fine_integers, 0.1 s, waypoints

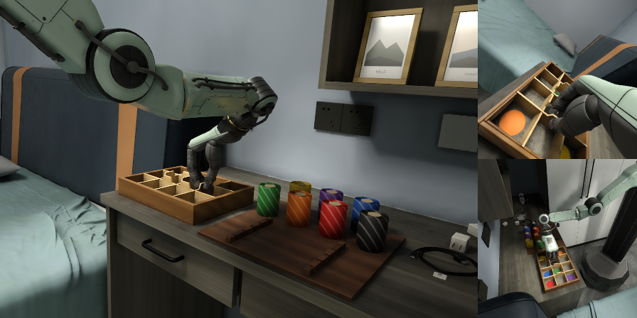R 708 -153 60, 5 3 -100, 34 94 5, 0, tips 19 46 149, 31 66 150, 9 65 150, -13 52 67. Camera -85 -465 311, 94 27 -21, 29 -96 6
70826,-15301,5999,5336,30474,636,43,1933,4605,14889,3104,6622,14989,872,6492,14962,-1332,5174,6693

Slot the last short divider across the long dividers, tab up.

70812,-15295,5925,5351,30508,675,541,1928,4296,14896,3088,6917,14986,885,6809,14984,-1328,5082,6776
